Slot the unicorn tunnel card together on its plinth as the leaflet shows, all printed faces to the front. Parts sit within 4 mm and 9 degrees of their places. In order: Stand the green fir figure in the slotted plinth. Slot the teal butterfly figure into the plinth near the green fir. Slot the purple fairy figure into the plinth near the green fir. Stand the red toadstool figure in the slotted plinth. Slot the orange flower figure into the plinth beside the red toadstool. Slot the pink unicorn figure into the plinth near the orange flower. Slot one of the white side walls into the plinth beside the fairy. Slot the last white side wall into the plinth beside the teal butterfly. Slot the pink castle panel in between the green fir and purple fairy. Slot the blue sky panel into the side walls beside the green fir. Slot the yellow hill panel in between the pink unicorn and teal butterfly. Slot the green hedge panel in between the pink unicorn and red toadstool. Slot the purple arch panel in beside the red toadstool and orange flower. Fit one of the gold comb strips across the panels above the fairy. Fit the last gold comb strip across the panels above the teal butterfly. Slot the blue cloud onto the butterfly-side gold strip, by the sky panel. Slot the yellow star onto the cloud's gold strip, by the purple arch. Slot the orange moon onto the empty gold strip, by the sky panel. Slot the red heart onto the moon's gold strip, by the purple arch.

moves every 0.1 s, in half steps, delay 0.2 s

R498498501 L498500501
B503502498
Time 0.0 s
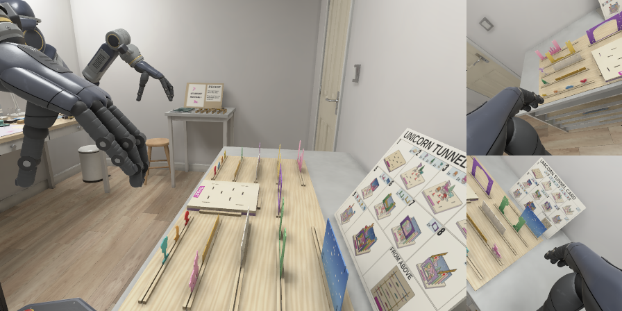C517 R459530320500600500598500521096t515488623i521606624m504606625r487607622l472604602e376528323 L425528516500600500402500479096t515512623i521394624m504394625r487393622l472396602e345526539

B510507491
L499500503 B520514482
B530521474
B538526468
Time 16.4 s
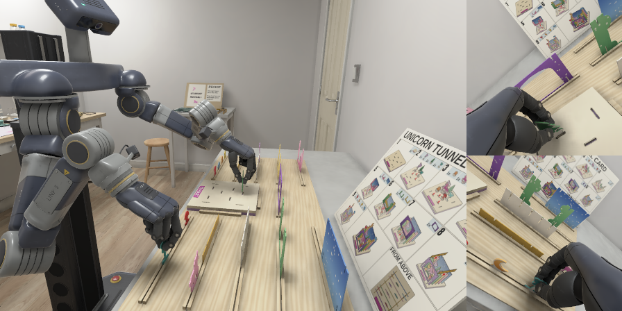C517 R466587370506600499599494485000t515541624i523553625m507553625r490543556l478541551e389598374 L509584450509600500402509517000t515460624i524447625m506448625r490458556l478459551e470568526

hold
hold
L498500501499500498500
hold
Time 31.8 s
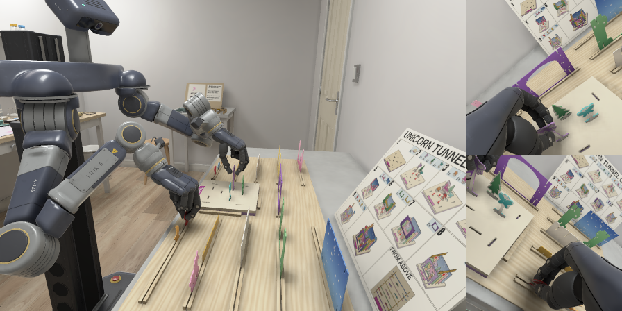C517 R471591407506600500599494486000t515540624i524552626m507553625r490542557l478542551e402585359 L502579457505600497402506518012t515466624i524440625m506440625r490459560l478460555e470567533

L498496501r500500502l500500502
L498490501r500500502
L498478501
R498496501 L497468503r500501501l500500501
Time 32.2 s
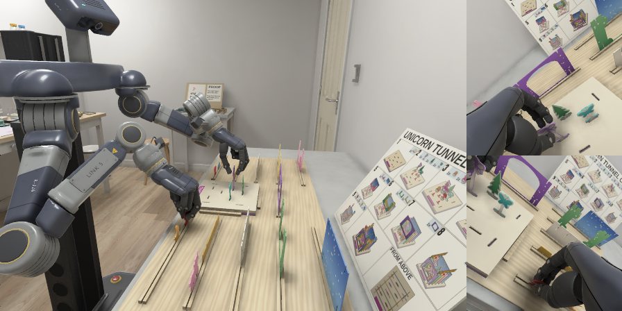C517 R471591407506600500599494486000t515540624i524552626m507553625r490542556l478541551e402585359 L502578457505600497402506518013t515467625i524439626m506439625r490459564l479461559e470566533

R498488501 L497466503r500501501
R498478501 L497472503r500501501
R498476501 L499482507e506484504
R499478503 L496490517
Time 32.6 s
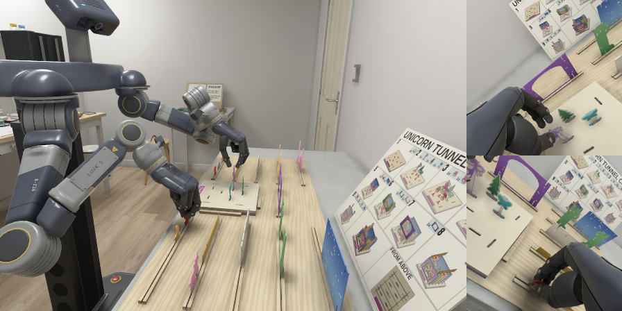C517 R471588407506600500599494486000t515540624i524552626m507553625r490542556l478541551e404584359 L501571458505600497402506518013t515467625i524439626m506439625r490460566l478461560e472563531

R500482506 L490494548502500499500
R503486512 L486498580
R507482527498502501500 L483502594
R512480543 L482506597500498500500e453520578
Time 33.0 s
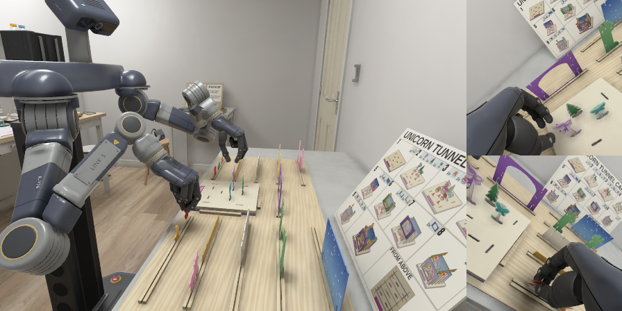C517 R472585409506600500599494486000t515540624i524552626m507553625r490542556l478541551e409582358 L500571470506600497402506518013t515467625i524439626m506439625r490460566l478461560e469564539

R516482554e581468516 L484510596e446504592
R517484560e583450511 L484512596e436506590
R518488564e582436509 L481514595502498499500e425522575
R518492564e577434513 L481514595e416532559
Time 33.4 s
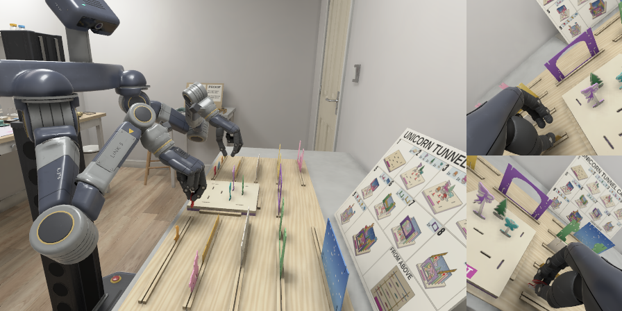C517 R476581421506600499599494485000t515540624i524552626m507553625r490542556l478541551e427574361 L496573492506600498402506517013t515467625i524439626m506439625r490460566l478461560e456567559

R517496562e569434521 L483516594501498502500e411534551
R517498562e563436526 L483518594501498502500e404534540
R517504560e555440529 L482518592e399534529
R514510553e544460532 L482520592502498499500e401534518
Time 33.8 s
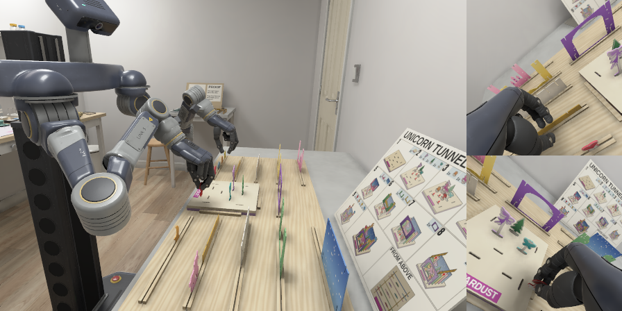C517 R480580436506600499599494485000t515540624i524552626m507553625r490542556l478541551e443559366 L493577513506600498401506515013t515467625i524439626m506439625r490460566l478461560e436575570

R508510534e525486524 L482526592e403534506
R503508516 L483528583e411534494
R502506506 L488522555e444528485
R500506500 L494516526502498499500e475522482
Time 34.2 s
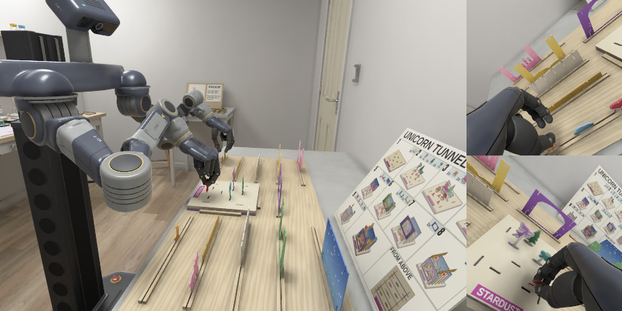C517 R482582442506600499599494485000t515540624i524552626m507553625r490542556l478541551e450554371 L490582530506600499401506515013t515467625i524439626m506439625r490460566l478461560e414583572

R499508498 L498508510e493512488
R497508499 L499502503
R497504499
L497500499
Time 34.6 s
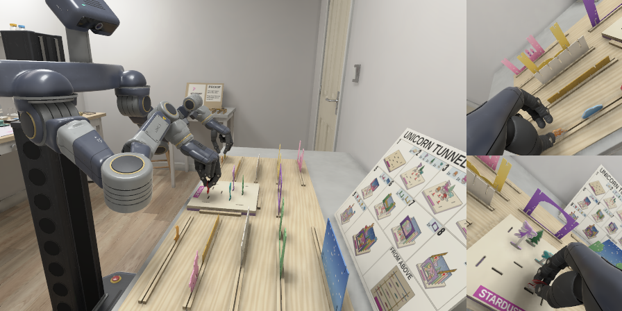C517 R482584442506600499599494485000t515540624i524552626m507553625r490542556l478541551e449555371 L489585534507600499401507514013t515467625i524439626m506439625r490460566l478461560e410586569

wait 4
L498498496
R497500497
hold
hold
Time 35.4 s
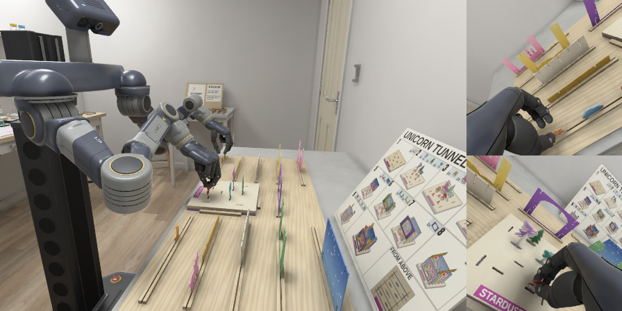C517 R482584442506600499599494485000t515540624i524552626m507553625r490542556l478541551e449555371 L489585534507600499401507514013t515467625i524439626m506439625r490460566l478461560e410586569

hold
R499502498502502499500 L499516498
R499508498504504500500 L499534498500502500500
R499510498504502500500 L497534499
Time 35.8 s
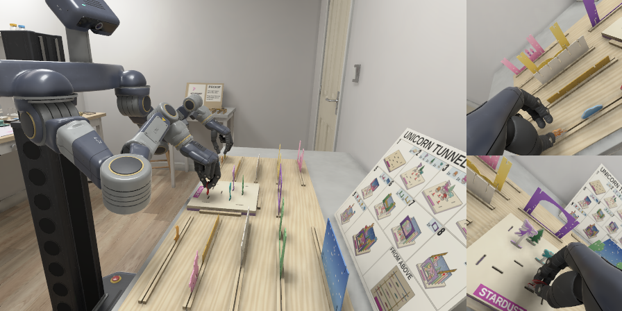C517 R482585442506600500599494484000t515540624i524552626m507553625r490542556l478541551e449555371 L489588533507600499401507514013t515467625i524439626m506439625r490460566l478461560e409587568

R499506498 L497524499
L497512499
hold
hold
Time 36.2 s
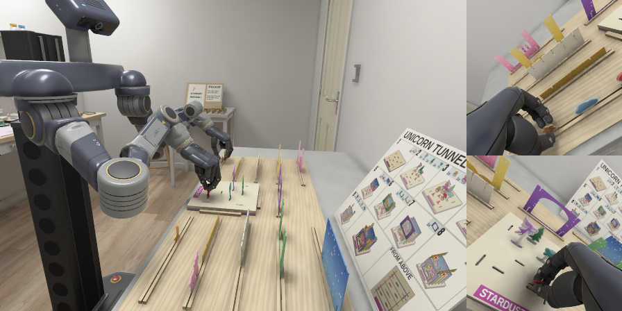C517 R482586442506600501599494484000t515540624i524552626m507553625r490542556l478541551e448557370 L489592533506600499401507515013t515467625i524439626m506439625r490460566l478461560e405591564

R497502499 Lt500495500i500505500m500504500
R497504499 Lt500494500i500506500m500505500
R497506499 Lt500494499i500506499m500505500
R498508501 Lt500494499i500506499m500505500
R498508501 Lt500495500i500505500m500505500
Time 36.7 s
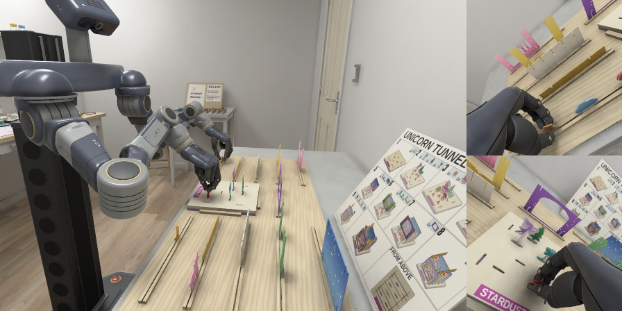C517 R482587442506600501599494484000t515540624i524552626m507553625r490542556l478541551e447557370 L489592533506600499401506515004t515463625i524444626m506443625r490460566l478461560e405591564

R499508498 Lt500499500i499500500m500500499
Lt501494497i499502498m500501498r500500499l501500499
R497500499 Lt502489495i499504497m499504497r500500497l501500497
Lt502488496i499506498m499505498
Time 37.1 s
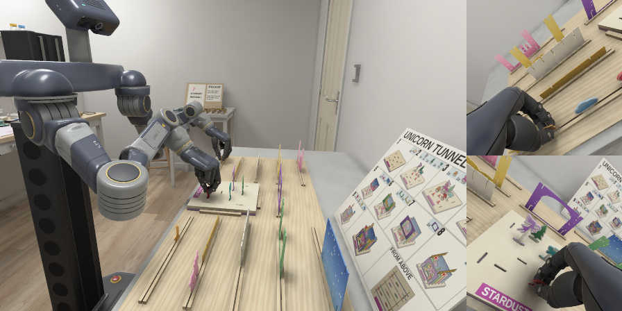C517 R482589442506600501599494484000t515540624i524552626m507553625r490542556l478541551e447558370 L489592533506600499401507515000t515461625i524446626m507446625r490460566l478461560e405591564

Lt501490496r500500497l501500497
Rt501510496i499495498m499496498 L499496498r500500497
Rt500503499i500498499m500499499 L500488500t501490496m500505498r500500497l500500498
Rt500499500i500501500m500501500 L498478501r500500497l500500498
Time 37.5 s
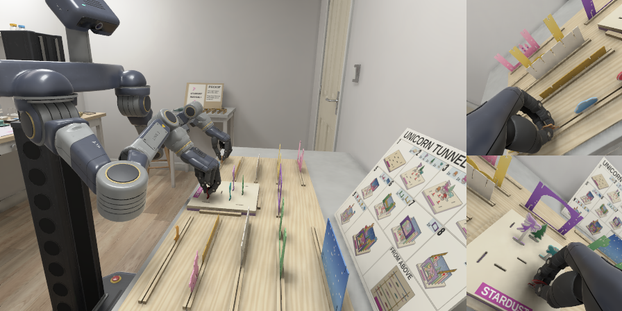C517 R482589442506600501599494484000t515540624i524552626m507553625r490542556l478541551e447558370 L489592533506600499401507515000t515459624i524447625m506446625r490460562l479461556e406591564

Rt500498500i500502500m500502500 L497474499
Rt500497500i500503500m500503500 L496474495r500499497l500499498
R497496499t500496500i500505500m500504500 L497478493
R497492499t500495500i499507500m500506500r500500503l500499503 L498482486
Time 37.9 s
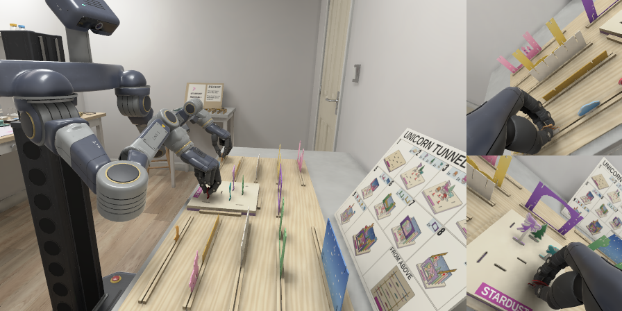C517 R482589442506600501599494484002t515537624i524554626m507555625r490542556l478541551e447558370 L489587533507600499401507515000t515459624i524447625m506446625r491460558l479460553e409588567

R498478501r500499503 L498480468r499499499l500499499
R500466500r500498507l501498506 L496476454e545476514
R498472496i500501500r500500504l501499503 L495476446
R499484492r500500503 L494480440i499505497r500498499l500499499
